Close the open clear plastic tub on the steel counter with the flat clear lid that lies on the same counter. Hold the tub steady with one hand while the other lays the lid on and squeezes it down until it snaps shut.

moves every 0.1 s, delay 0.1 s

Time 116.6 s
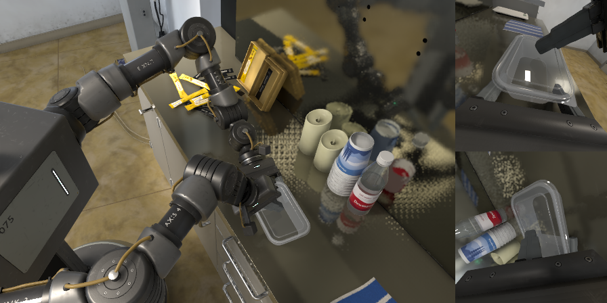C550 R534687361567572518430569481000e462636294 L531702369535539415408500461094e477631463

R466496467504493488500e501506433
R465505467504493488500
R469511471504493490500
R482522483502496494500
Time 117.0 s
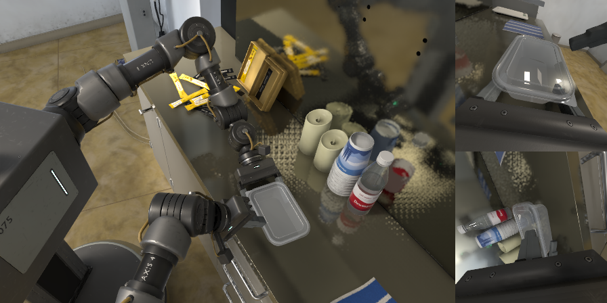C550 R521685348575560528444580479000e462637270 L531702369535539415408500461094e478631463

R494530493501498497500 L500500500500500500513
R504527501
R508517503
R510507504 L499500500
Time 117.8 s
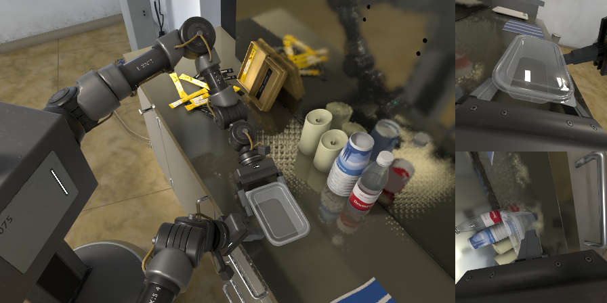C550 R523696347577557531448582479000e461649263 L531702369535539415408500461107e478631463

R500493500
hold
hold
hold
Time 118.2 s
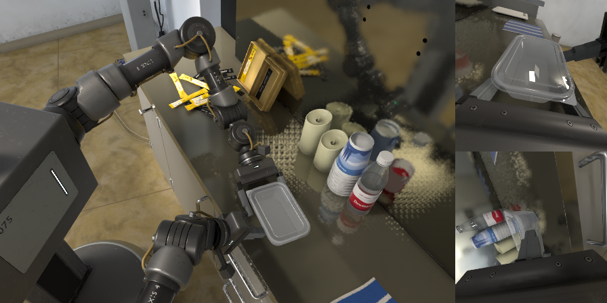C550 R524694347577557531448583479000e461648263 L531702369535539415408500461107e478631463

R500504500 L500500500500500500503
R499507499
R494506497
R488501495e500498494 L500500501
R479496491e499492491 L498499505503500501500
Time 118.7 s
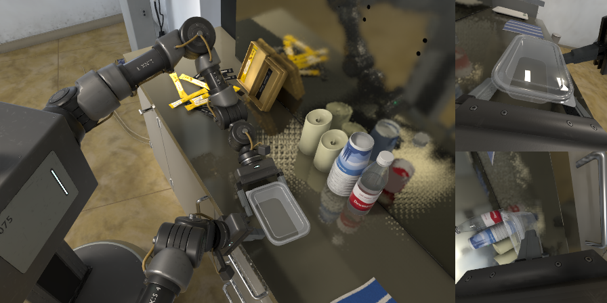C550 R523696347577557531448582479000e461649262 L531702369535539415408500461110e478631463

R472490489500500500540 L495499511507500503500
R469477488500500500540 L491499518511500505500
R471463488500500500540 L489499523513499506500
R474459490500500500540e495456498 L488498528515499506500
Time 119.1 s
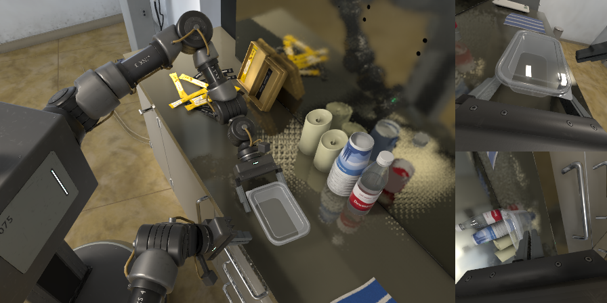C550 R514694344577556531448583479003e460644259 L529702372534545418408500461110e475626465

R477463491500500500540e492447501 L487495531515499506500
R482472493499500500540e490448503 L485485534510500504500
R488481495499500501540e490458503 L483476536505500502500
R494491498500500501540e493476502 L483472535
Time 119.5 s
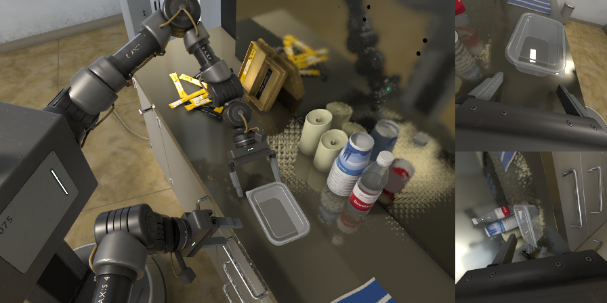C550 R503678339577556531448583479068e457625258 L524699385531563429408500460110e467615469

R498496499500500500527e497490501 L485474531
L489480523
L493487515
L496494508
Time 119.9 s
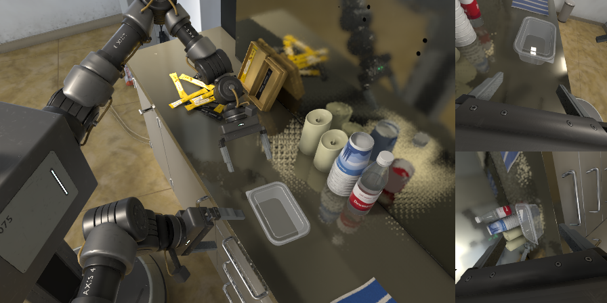C550 R502675339577556531448583478109e456619258 L517689398531564430408500460110e452611480

hold
hold
hold
hold
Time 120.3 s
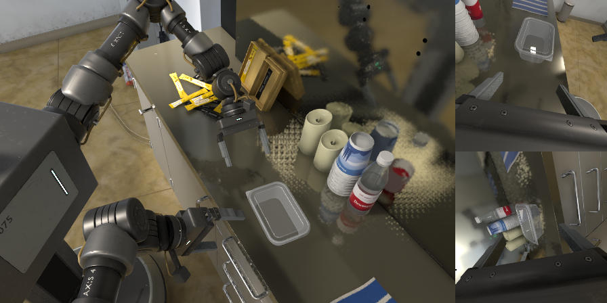C550 R502675339577556531448583478109e456619258 L516688400530564430408500460110e449611481

hold
hold
hold
hold
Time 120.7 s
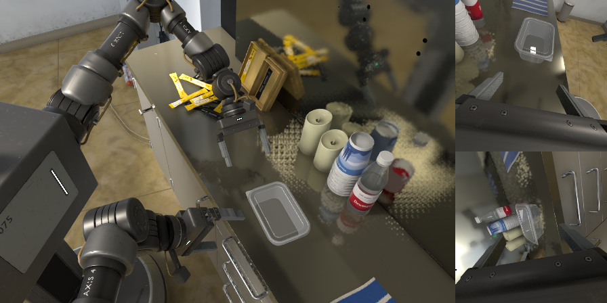C550 R502675339577556531448583478109e456619258 L517688400530564430408500460110e449611481

hold
hold
hold
hold
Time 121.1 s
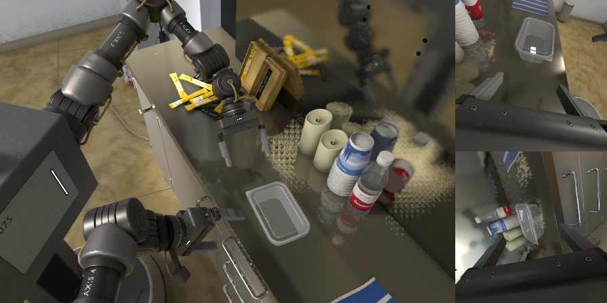C550 R502675339577556531448583478109e456619258 L517688400530564430408500460110e449611481

done
